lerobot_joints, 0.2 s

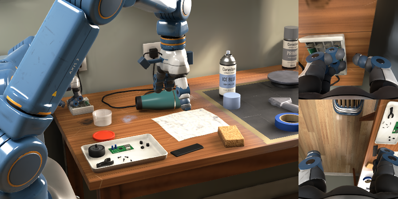R joints -28 33 5 90 -21 70 -48, 446 17 295, 0 0 -100, 0 100 0, 115, tips 0 -72 116, 15 70 117, -15 70 117. L joints 69 65 24 26 -32 73 -57, 304 751 39, 1 1 -100, -100 -1 -1, 13, tips 0 20 108, 16 -16 107, -14 -16 107. Torso joints 133. Camera 5 -1050 712, 31 88 -35, 94 -34 -3
{"right_j1.pos": -27.5, "right_j2.pos": 32.6, "right_j3.pos": 5.3, "right_j4.pos": 90.1, "right_j5.pos": -21.0, "right_j6.pos": 69.9, "right_j7.pos": -48.2, "right_grip.pos": 100, "right_thumb_x.pos": 0.0, "right_thumb_y.pos": -71.6, "right_thumb_z.pos": 115.8, "right_index_x.pos": 15.3, "right_index_y.pos": 70.4, "right_index_z.pos": 117.4, "right_middle_x.pos": -15.3, "right_middle_y.pos": 70.4, "right_middle_z.pos": 117.4, "left_j1.pos": 69.4, "left_j2.pos": 65.1, "left_j3.pos": 24.5, "left_j4.pos": 26.3, "left_j5.pos": -32.3, "left_j6.pos": 73.1, "left_j7.pos": -56.7, "left_grip.pos": 12, "left_thumb_x.pos": 0.0, "left_thumb_y.pos": 20.1, "left_thumb_z.pos": 107.9, "left_index_x.pos": 16.4, "left_index_y.pos": -15.6, "left_index_z.pos": 106.9, "left_middle_x.pos": -14.4, "left_middle_y.pos": -16.0, "left_middle_z.pos": 107.1, "t1.pos": 133.3}

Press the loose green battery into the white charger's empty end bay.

{"right_j1.pos": -27.7, "right_j2.pos": 33.0, "right_j3.pos": 5.3, "right_j4.pos": 89.5, "right_j5.pos": -21.1, "right_j6.pos": 70.2, "right_j7.pos": -48.1, "right_grip.pos": 100, "right_thumb_x.pos": 0.0, "right_thumb_y.pos": -71.6, "right_thumb_z.pos": 115.8, "right_index_x.pos": 15.3, "right_index_y.pos": 70.4, "right_index_z.pos": 117.4, "right_middle_x.pos": -15.3, "right_middle_y.pos": 70.4, "right_middle_z.pos": 117.4, "left_j1.pos": 68.4, "left_j2.pos": 67.6, "left_j3.pos": 24.1, "left_j4.pos": 22.3, "left_j5.pos": -32.6, "left_j6.pos": 74.8, "left_j7.pos": -57.3, "left_grip.pos": 18, "left_thumb_x.pos": 0.0, "left_thumb_y.pos": 19.9, "left_thumb_z.pos": 107.9, "left_index_x.pos": 13.4, "left_index_y.pos": -23.6, "left_index_z.pos": 111.9, "left_middle_x.pos": -17.4, "left_middle_y.pos": -23.0, "left_middle_z.pos": 112.1, "t1.pos": 132.9}
